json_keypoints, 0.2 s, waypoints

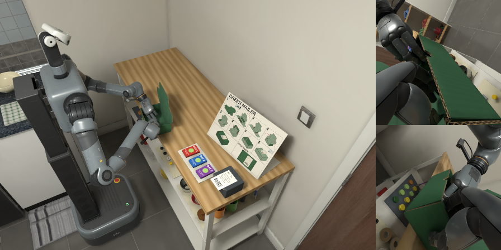R 447 -123 902, 49 16 -86, 1 98 18, 14, tips 18 36 122, 25 68 124, 6 65 124, -13 42 60. L 478 13 883, 43 -8 -90, 13 99 -3, 32, tips 16 -23 123, 26 -73 125, 6 -71 124, -13 -40 67. Base. Camera 48 -1223 2113, 34 62 -71, 87 -48 0
{"right": {"points": [388.5, -142.0, 1005.2, 446.9, -140.2, 899.0, 447.3, -106.5, 905.4], "thumb": [17.7, 35.9, 122.2], "index": [25.5, 68.2, 124.4], "middle": [5.6, 65.2, 124.2], "ring": [-13.4, 41.9, 59.6]}, "left": {"points": [426.9, 22.9, 990.9, 481.4, 38.8, 882.0, 474.7, -12.7, 883.5], "thumb": [16.3, -23.3, 123.4], "index": [25.9, -72.8, 125.1], "middle": [5.6, -70.6, 124.5], "ring": [-13.1, -39.9, 66.9]}, "base": [0.0, 0.0, 0.000]}

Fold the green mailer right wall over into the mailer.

{"right": {"points": [389.9, -146.1, 1005.7, 448.4, -135.0, 901.1, 448.5, -114.8, 905.3], "thumb": [19.7, 56.9, 113.2], "index": [24.5, 54.2, 120.4], "middle": [5.6, 53.2, 119.2], "ring": [-13.4, 41.8, 58.9]}, "left": {"points": [426.9, 21.4, 978.8, 480.6, 42.7, 869.8, 473.2, -13.9, 870.0], "thumb": [16.4, -23.1, 123.5], "index": [26.9, -81.7, 126.0], "middle": [5.6, -70.4, 124.4], "ring": [-13.2, -39.8, 66.9]}, "base": [0.0, 0.0, 0.001]}
